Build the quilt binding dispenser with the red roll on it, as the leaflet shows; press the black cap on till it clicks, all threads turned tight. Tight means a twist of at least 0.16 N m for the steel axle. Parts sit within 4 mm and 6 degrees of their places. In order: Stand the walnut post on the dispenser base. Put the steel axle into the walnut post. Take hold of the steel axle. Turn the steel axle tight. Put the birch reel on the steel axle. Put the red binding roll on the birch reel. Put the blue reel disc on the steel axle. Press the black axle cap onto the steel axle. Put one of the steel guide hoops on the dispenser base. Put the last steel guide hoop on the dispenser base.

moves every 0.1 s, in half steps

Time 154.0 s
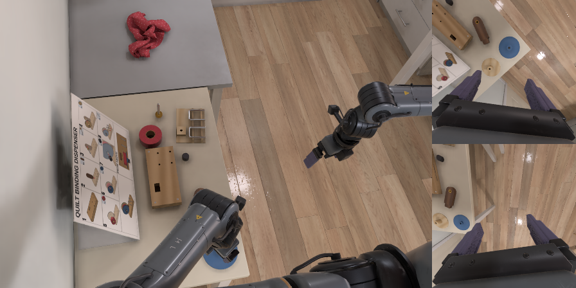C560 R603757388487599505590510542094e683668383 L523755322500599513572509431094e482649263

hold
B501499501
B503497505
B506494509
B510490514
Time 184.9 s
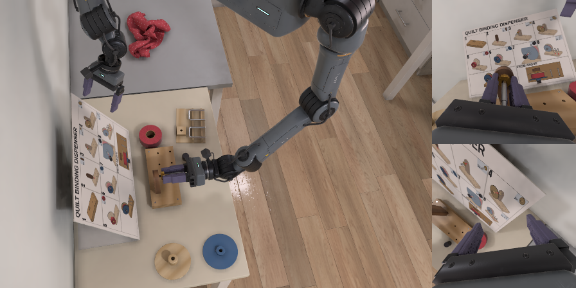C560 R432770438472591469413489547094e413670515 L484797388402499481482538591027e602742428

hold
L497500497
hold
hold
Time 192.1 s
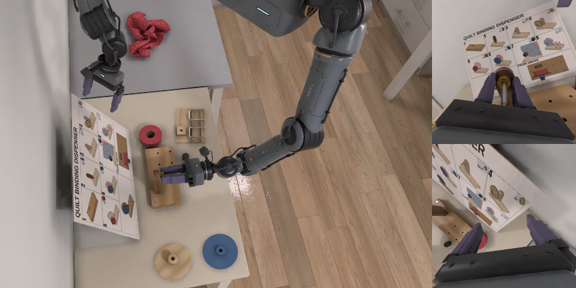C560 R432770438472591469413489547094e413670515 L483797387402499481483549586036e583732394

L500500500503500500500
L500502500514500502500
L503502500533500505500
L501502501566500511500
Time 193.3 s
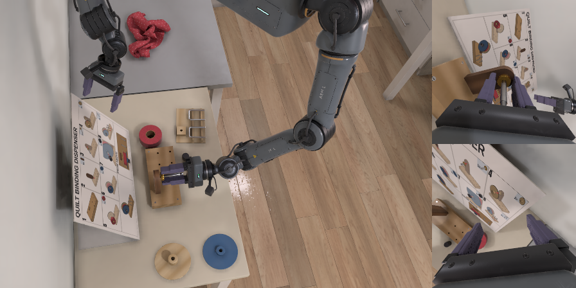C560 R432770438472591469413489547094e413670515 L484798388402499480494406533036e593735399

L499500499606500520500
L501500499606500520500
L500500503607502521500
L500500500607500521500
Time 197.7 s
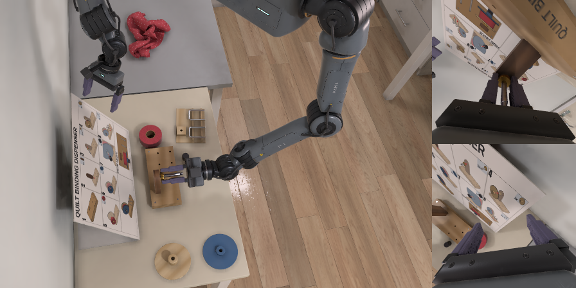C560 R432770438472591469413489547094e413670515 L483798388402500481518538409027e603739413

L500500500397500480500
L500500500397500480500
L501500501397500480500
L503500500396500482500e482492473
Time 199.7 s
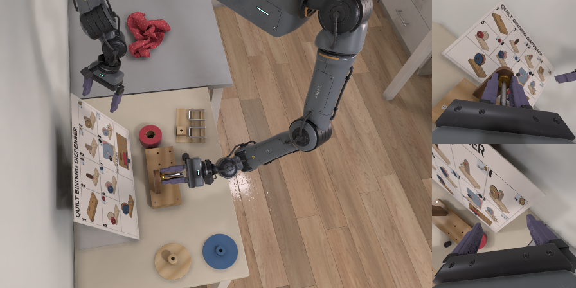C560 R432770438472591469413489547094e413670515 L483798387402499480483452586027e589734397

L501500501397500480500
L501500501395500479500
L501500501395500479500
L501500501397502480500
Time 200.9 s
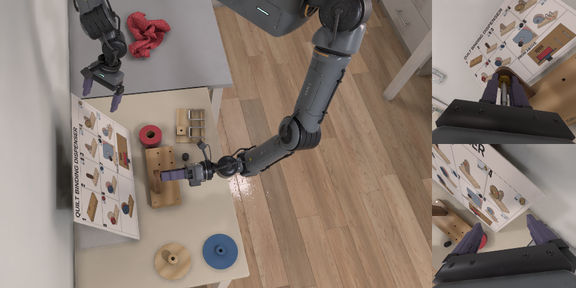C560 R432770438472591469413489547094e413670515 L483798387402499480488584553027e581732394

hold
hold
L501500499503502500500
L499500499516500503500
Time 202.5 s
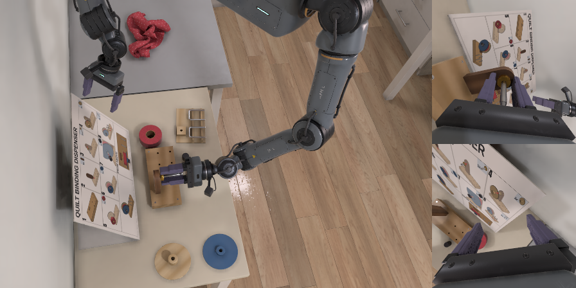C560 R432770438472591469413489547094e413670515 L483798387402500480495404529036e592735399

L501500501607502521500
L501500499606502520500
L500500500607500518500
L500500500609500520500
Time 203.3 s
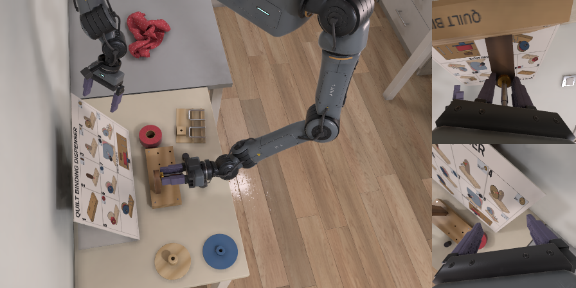C560 R432770438472591469413489547094e413670515 L483798387402500480519480404036e601738408

L500500500607500521500
L500500500607500521500
L499500501607502521500
L500500500606502520500
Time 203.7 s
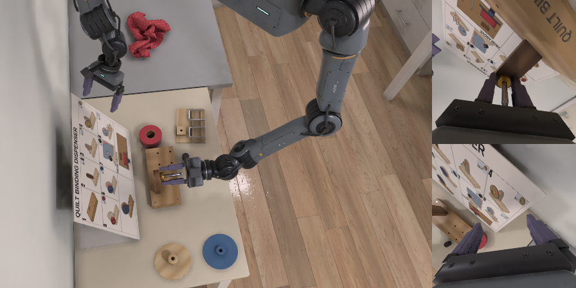C560 R432770438472591469413489547094e413670515 L483798387402500481515559421036e603739414

L501500499606500520500
L500500500607500521500
L499500501607500521500
L500500500606502520500e498504523
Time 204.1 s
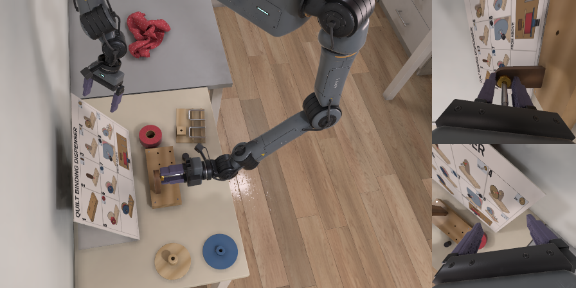C560 R432770438472591469413489547094e413670515 L483798387402500480502599490036e603741421

L500500500606502520500
L500500500606500520500
L501502501600500517500
L500500500562500512500
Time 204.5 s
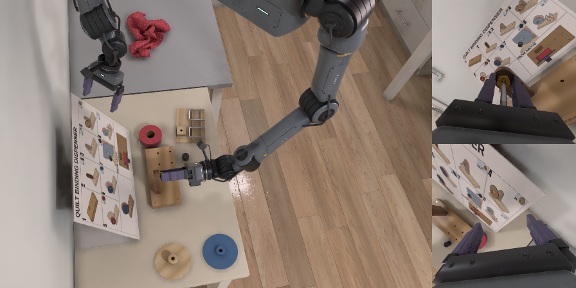C560 R432770438472591469413489547094e413670515 L483798387402500481488579560036e602741427

L499500499520500505500
L500500500
L501500499500500500464
hold
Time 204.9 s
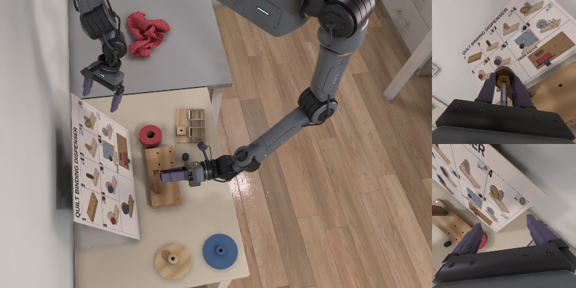C560 R432770438472591469413489547094e413670515 L483798387402500481487576563036e601742427

hold
hold
hold
hold
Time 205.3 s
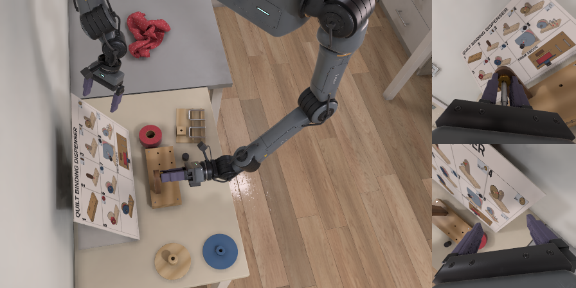C560 R432770438472591469413489547094e413670515 L483798387402500480487576563027e601742427

L499500501493500499500
L499500501459500492500
L500500500421500486500
L500500500406500482500e512496468
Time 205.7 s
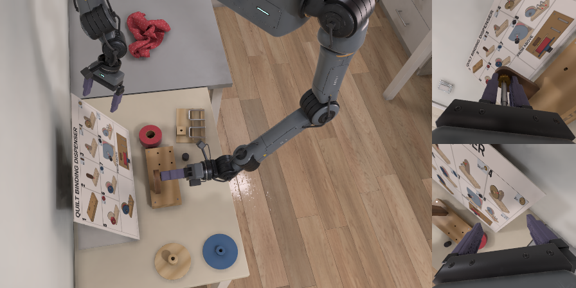C560 R432770438472591469413489547094e413670515 L483798387402499480494596528027e602741425

L500500500403500480500
L500500500403500480500
L500500500404500481500
L500500500404500481500
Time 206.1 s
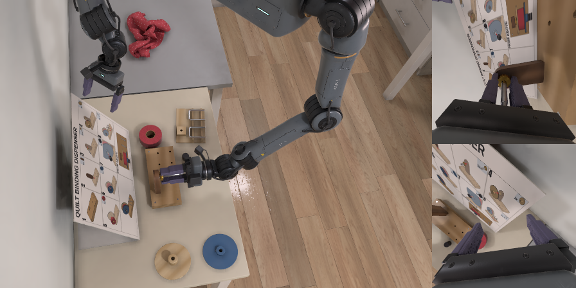C560 R432770438472591469413489547094e413670515 L483798387402500480508589456027e604740419

L501500501401500481500
L501500501403500480500
L500500500404500481500
L500500500404500481500
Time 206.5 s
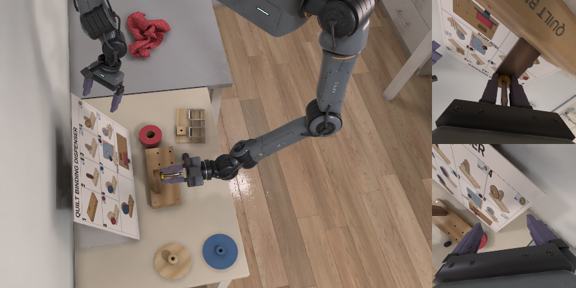C560 R432770438472591469413489547094e413670515 L483798387402499480518534408027e603739414

L500500500403500480500e491492468
L500500500403500480500
L501500499404500481500
L503502500404500481500
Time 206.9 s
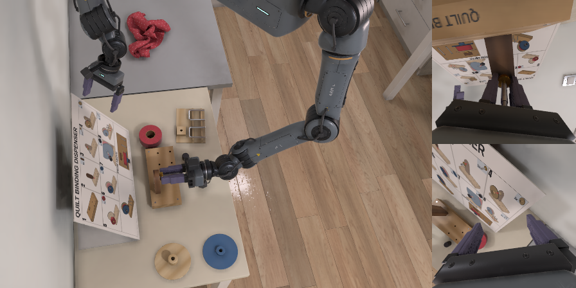C560 R432770438472591469413489547094e413670515 L483798387402500480518460410027e601738408

L501500501403500483500
L500500500403500480500
L500500500403500480500
L503500500404502481500
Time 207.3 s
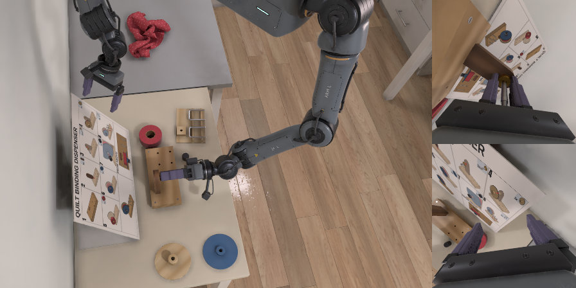C560 R432770438472591469413489547094e413670515 L483798387402500480508408462027e598737403

L501500501411500482500
L503500500443500489500
hold
hold
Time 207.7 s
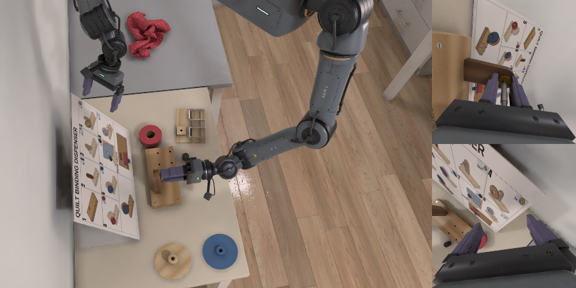C560 R432770438472591469413489547094e413670515 L483798387402499480502400496027e595736402

hold
L503500500501500499510
L503500500501500499509
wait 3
L500502500
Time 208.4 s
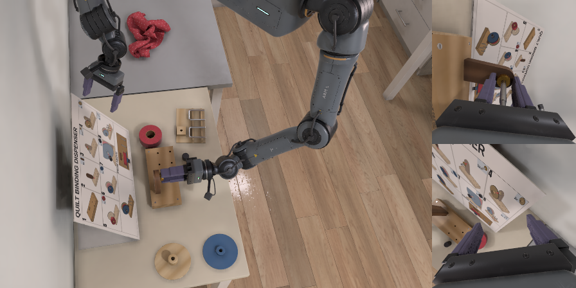C560 R432770438472591469413489547094e413670515 L483798387402499480501400496036e596736401

L497502500510500501500
L497500500523500504500
L500500500549502509500e503500503
L500500500580502516500
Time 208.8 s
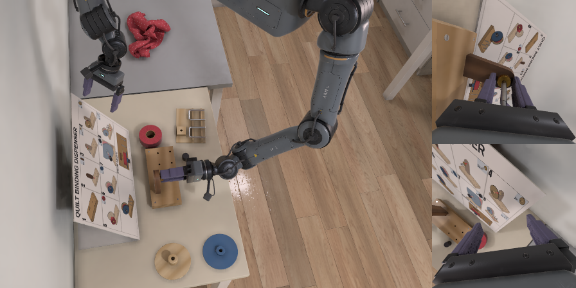C560 R432770438472591469413489547094e413670515 L483798387402500481505403476036e596736402

L500500500599500519500
L500500503604500518500
L500500500606500520500
L501500499606500520500
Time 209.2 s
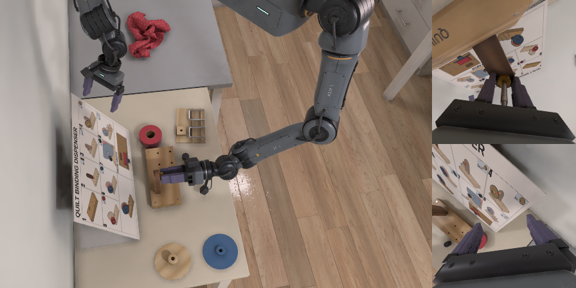C560 R432770438472591469413489547094e413670515 L483798387402500481517450415036e600737407

L499500501606500520500
L500500500603500520500
L500500500603500520500e510506519
L500500500606500520500
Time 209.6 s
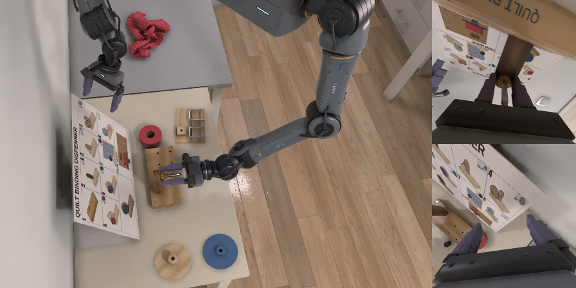C560 R432770438472591469413489547094e413670515 L483798387402500480519528406036e602739412

L500500500606500520500
L501500501605500521500
L500500500603502520500
L500500500603502520500
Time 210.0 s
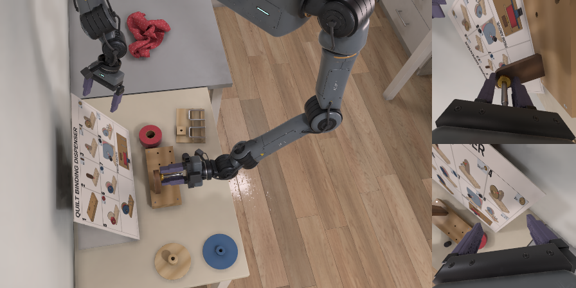C560 R432770438472591469413489547094e413670515 L483798387402500481508589456036e604740418

L500500500606500520500
L499500501606500520500
L500500500603500520500
L501500499603500520500e491504522
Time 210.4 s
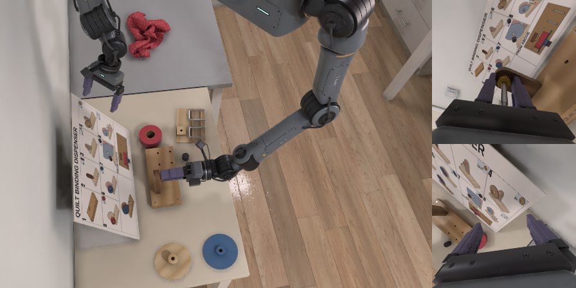C560 R432770438472591469413489547094e413670515 L483798387402500480493594534036e602741425

L500500500606500520500
L499500499606500520500
L500500500605500521500
L500500500603500520500
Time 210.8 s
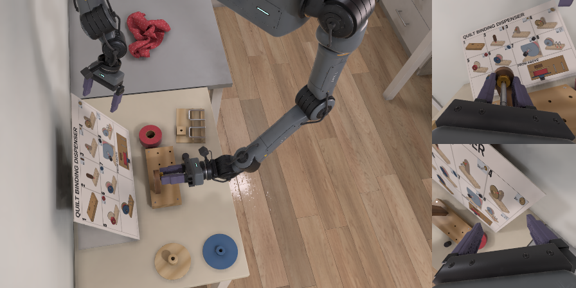C560 R432770438472591469413489547094e413670515 L483798387402500480482538590036e599742431

L500500500580502516500e472502526
L500500500539500508500
L500500500509500502500
L500500500
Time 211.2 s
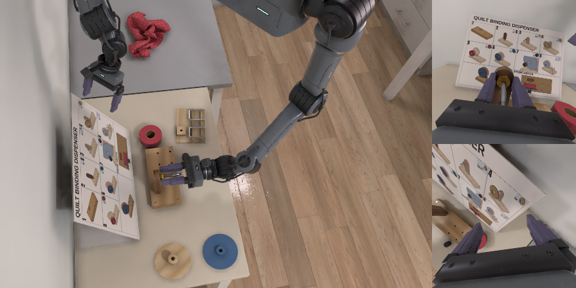C560 R432770438472591469413489547094e413670515 L483798388402500481481501598036e595742434

L500500500499500499464
hold
L500500500
hold
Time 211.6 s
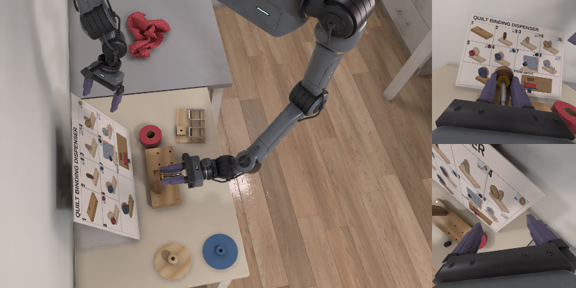C560 R432770438472591469413489547094e413670515 L483798387402500480480502598027e595742434

hold
hold
L500500500479500497500e496500499
L500500500440500489500
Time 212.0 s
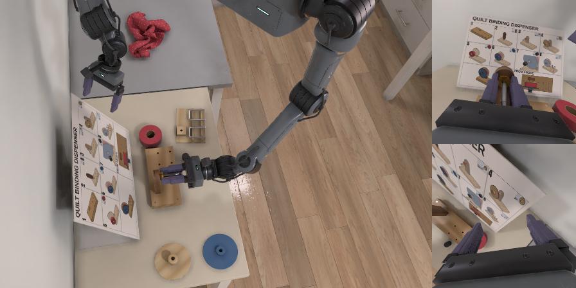C560 R432770438472591469413489547094e413670515 L483798387402500481481509598027e595742434

L500500500414500485500
L500500500406500482500
L500500500406500482500
L500500500407500481500
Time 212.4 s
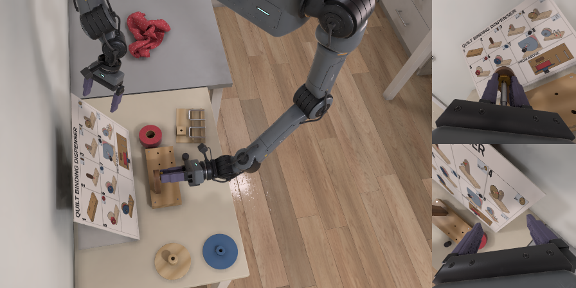C560 R432770438472591469413489547094e413670515 L483798387402499480485571569027e598742431

L500500500407500481500
L500500500406500482500
L500500500404500481500
L501500501405500480500
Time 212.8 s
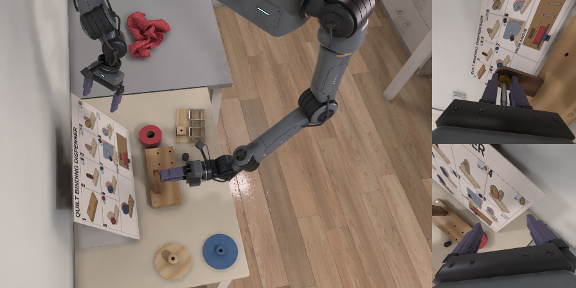C560 R432770438472591469413489547094e413670515 L483798387402499480498600504027e601741426

L501500501407500481500
L503500500407500481500
L501500499407500481500
L501500499407500481500
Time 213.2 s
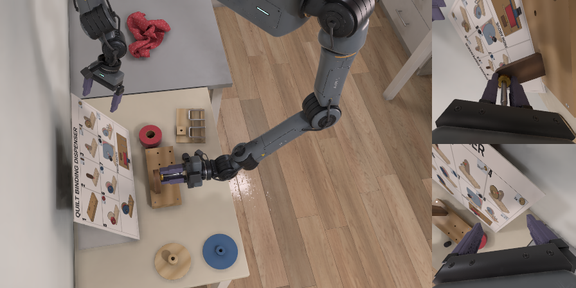C560 R432770438472591469413489547094e413670515 L483798387402499481512578438027e603741420

L501500499407500481500
L501500501407500481500
L501500501427498486500
L501500499466498493500
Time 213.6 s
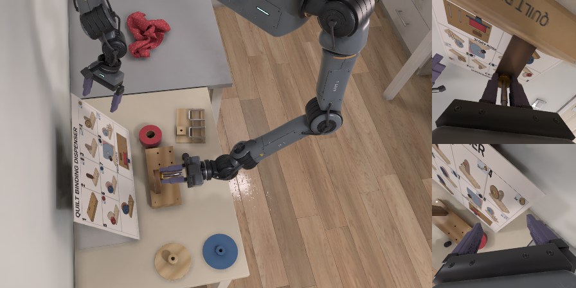C560 R432770438472591469413489547094e413670515 L483798387402500481519522404027e603740416

L500500500491500498500
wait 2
L500500500500500500510
L500500500500500500509
hold
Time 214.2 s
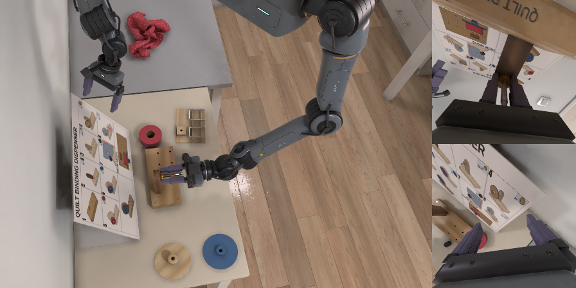C560 R432770438472591469413489547094e413670515 L483798387402500481519518403027e603739415

hold
hold
hold
L500500500509500502500
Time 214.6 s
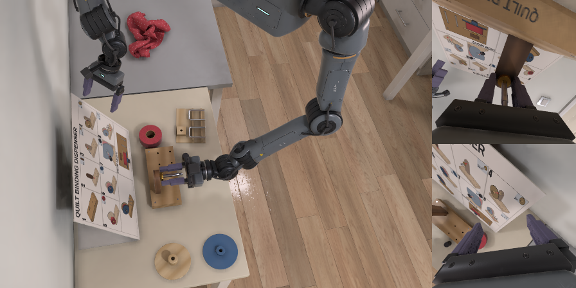C560 R432770438472591469413489547094e413670515 L483798387402500481519518404036e603739415

L500500500523500504500
L500500500549500509500
L499500499579500514500
L500500500597500517500e500504521
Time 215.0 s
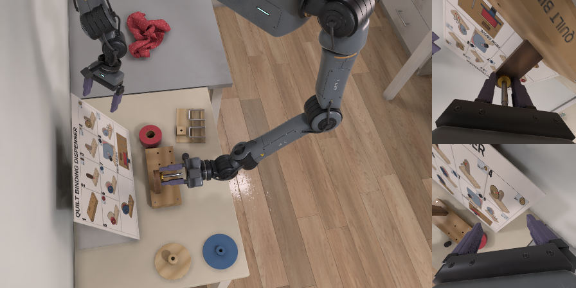C560 R432770438472591469413489547094e413670515 L483798387402500481515561422036e603740418

L501500501602500519500
L500500500603500520500
L500502500603500520500
L500500500602500519500
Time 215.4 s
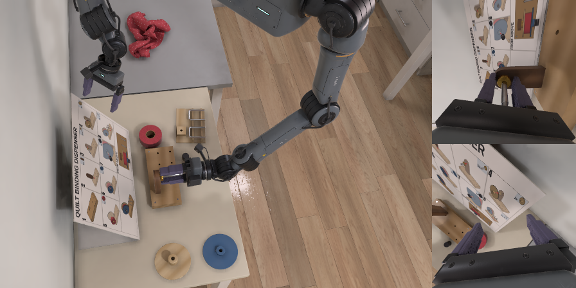C560 R432770438472591469413489547094e413670515 L483798387402500480502599489036e602741424

L500500500602500519500
L500500500602500521500
L500500500602500521500
L500500500602500519500
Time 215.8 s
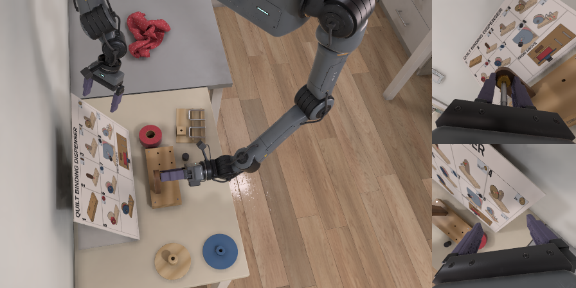C560 R432770438472591469413489547094e413670515 L483798387402500480487578562036e599742430

L500500500602500519500e484502518
L500500500603500520500
L500500500603500520500
L500500500577500516500
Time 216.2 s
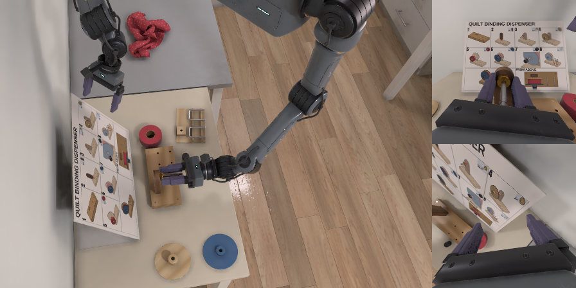C560 R432770438472591469413489547094e413670515 L483798387402500480480511597036e594742435

L500500500536500508500
L500500497509500502500
L499500499
L500500500500500500464
hold
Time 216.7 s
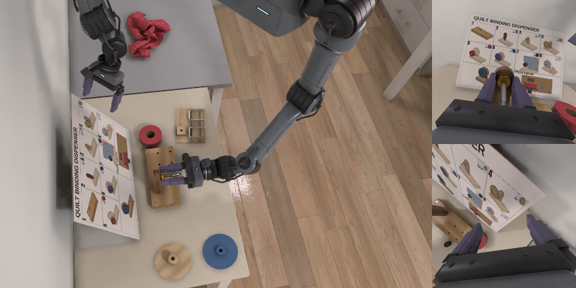C560 R432770438472591469413489547094e413670515 L483798387402500480480502598036e593742435

L500500500
hold
hold
hold
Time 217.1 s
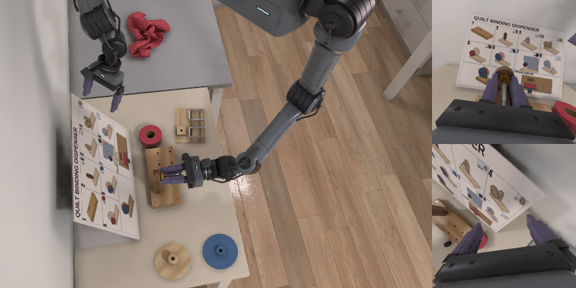C560 R432770438472591469413489547094e413670515 L483798387402500480480502598027e593742435

L500500500476500494500
L500500500434500487500
L500500500408500482500
L500500500400500480500
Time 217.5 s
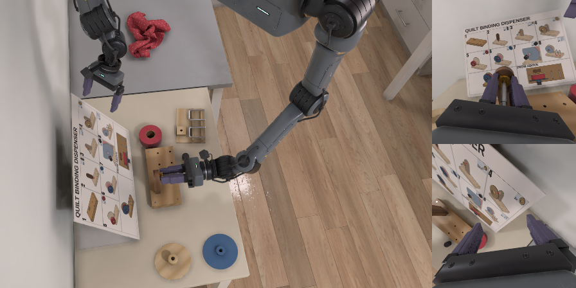C560 R432770438472591469413489547094e413670515 L483798387402500480482543588027e596742433

L500500500398500481500
L500500500398500481500
L500500500400500480500
L501500501400500480500
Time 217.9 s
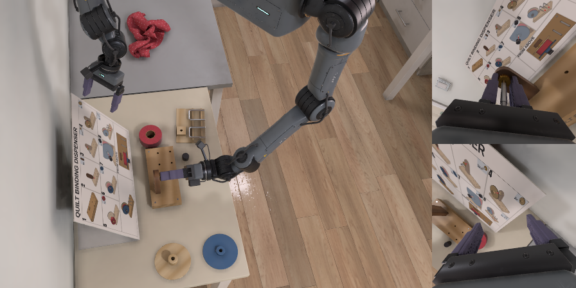C560 R432770438472591469413489547094e413670515 L483798387402499480493594532027e600742428

L501500501398500479500
L500500500398500479500
L503500500400500480500
L503500500400500480500
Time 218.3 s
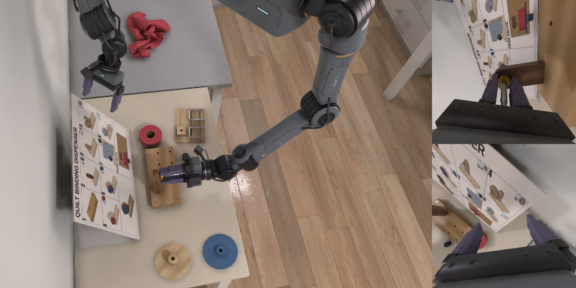C560 R432770438472591469413489547094e413670515 L483798387402499481508590457027e602741423

L501500501398500479500
L501500499398500479500
L501500499400500480500
L501502499400498480500
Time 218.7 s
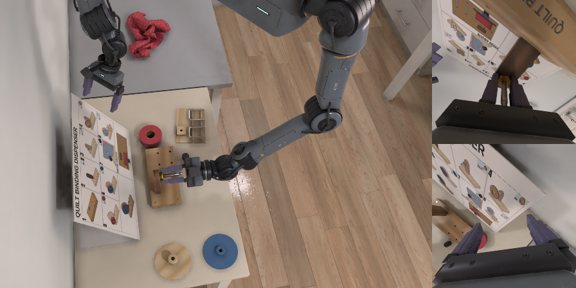C560 R432770438472591469413489547094e413670515 L483798387402500481518532407027e603740417

L500500500398498481500
L501500501398500481500
L500500500400500480500e491494468
L500500500400500480500
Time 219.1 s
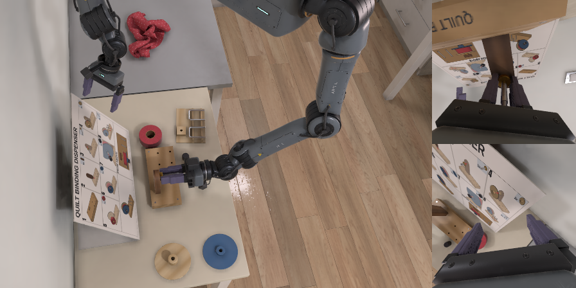C560 R432770438472591469413489547094e413670515 L483798387402500480518455412027e602738411

L500500500398500481500
L501500501398500481500
L501500501400500480500
L501500501400500480500
